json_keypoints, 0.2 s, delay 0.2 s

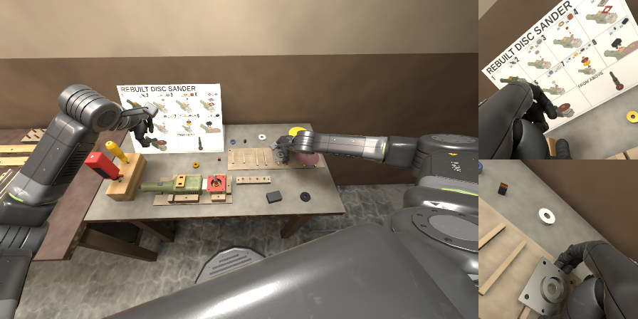R 463 -356 24, 0 0 -100, 98 -20 0, 66, tips 15 7 124, 23 89 125, 6 88 125, -9 40 61, -21 40 55. L 518 139 235, 0 0 -100, -98 18 0, 17, tips 17 -24 106, 17 -69 107, 6 -44 74, -10 -40 66, -22 -40 59. Base. Head -17 53. Camera 65 -24 641, 56 -18 -81, -30 -95 0
{"right": {"points": [463.8, -355.7, 144.2, 421.1, -347.2, 24.4, 505.6, -364.3, 24.1], "thumb": [15.2, 7.4, 124.4], "index": [23.4, 89.3, 125.2], "middle": [6.4, 87.9, 124.9], "ring": [-9.4, 40.1, 60.8], "little": [-20.7, 40.3, 54.7]}, "left": {"points": [517.6, 139.1, 355.4, 499.3, 142.3, 235.4, 535.9, 135.5, 235.4], "thumb": [17.4, -24.3, 106.2], "index": [17.0, -69.2, 107.4], "middle": [6.4, -43.9, 74.4], "ring": [-10.0, -40.0, 65.9], "little": [-21.8, -39.5, 59.2]}, "base": [0.0, 0.0, 0.000], "head": [-0.304, 0.933]}

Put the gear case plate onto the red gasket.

{"right": {"points": [463.6, -353.5, 154.9, 427.9, -346.5, 35.0, 498.3, -360.6, 34.7], "thumb": [15.0, 15.8, 124.3], "index": [23.7, 87.4, 125.5], "middle": [6.4, 81.2, 124.1], "ring": [-10.4, 40.1, 57.4], "little": [-20.8, 40.4, 52.4]}, "left": {"points": [517.8, 139.3, 355.3, 499.3, 142.4, 235.3, 536.1, 135.6, 235.4], "thumb": [17.0, -24.3, 106.9], "index": [16.8, -69.1, 107.4], "middle": [6.4, -43.9, 74.3], "ring": [-10.0, -40.0, 65.6], "little": [-21.3, -39.6, 58.6]}, "base": [-0.1, 0.1, 0.000]}
